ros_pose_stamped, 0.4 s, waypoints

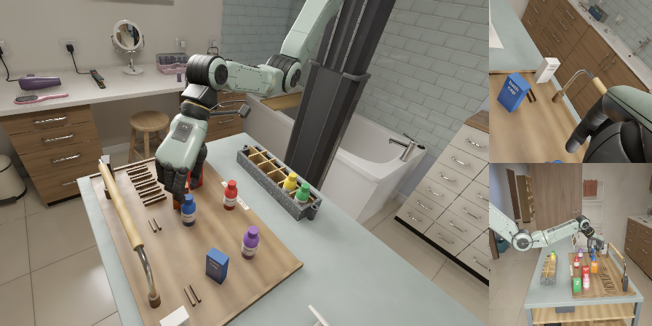R 762 189 124, 0 0 -100, 88 47 0, 20, tips 20 29 148, 20 84 151, 8 52 89, -14 48 80. Base. Camera 966 550 527, -57 -55 -61, -75 65 12
pose: {position: {x: 0.7624, y: 0.1890, z: 0.1244}, orientation: {x: -0.513, y: -0.858, z: 0.002, w: 0.001}}
gripper: {position: 0.0197}
thumb: {thumb_x: 0.0198, thumb_y: 0.0291, thumb_z: 0.1484}
index: {index_x: 0.0205, index_y: 0.0835, index_z: 0.1505}
middle: {middle_x: 0.0082, middle_y: 0.0524, middle_z: 0.0894}
ring: {ring_x: -0.0136, ring_y: 0.0482, ring_z: 0.0798}
base: {forward: 0.0000, left: 0.0000, turn_left: 0.000}

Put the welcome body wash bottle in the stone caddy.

pose: {position: {x: 0.7626, y: 0.1891, z: 0.1002}, orientation: {x: -0.510, y: -0.860, z: 0.001, w: 0.000}}
gripper: {position: 0.0199}
thumb: {thumb_x: 0.0197, thumb_y: 0.0292, thumb_z: 0.1484}
index: {index_x: 0.0203, index_y: 0.0833, index_z: 0.1505}
middle: {middle_x: 0.0082, middle_y: 0.0527, middle_z: 0.0891}
ring: {ring_x: -0.0136, ring_y: 0.0482, ring_z: 0.0799}
